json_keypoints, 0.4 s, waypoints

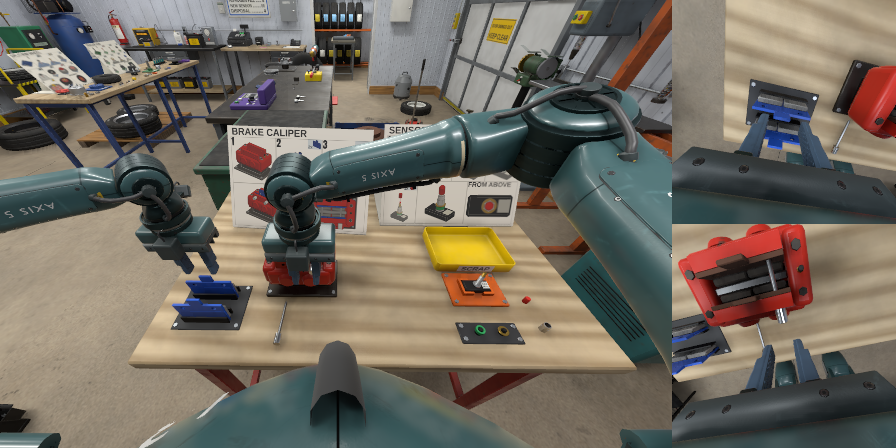R 368 59 1035, -1 0 -100, -1 -100 0, 27. L 402 281 1019, -1 0 -100, -1 -100 0, 42. Base. Camera 112 0 1409, 74 0 -68, 1 -100 0
{"right": {"points": [369.5, 59.1, 1154.9, 368.6, 82.6, 1034.8, 368.3, 35.3, 1034.9]}, "left": {"points": [403.0, 281.5, 1138.7, 401.9, 250.2, 1018.7, 402.5, 312.5, 1018.7]}, "base": [0.0, 0.0, 0.000]}

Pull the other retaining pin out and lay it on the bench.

{"right": {"points": [401.0, 53.9, 1134.0, 400.4, 77.4, 1014.0, 400.0, 30.0, 1014.1]}, "left": {"points": [402.4, 281.7, 1139.0, 402.6, 250.5, 1019.0, 402.5, 312.8, 1019.0]}, "base": [0.3, -0.3, 0.000]}
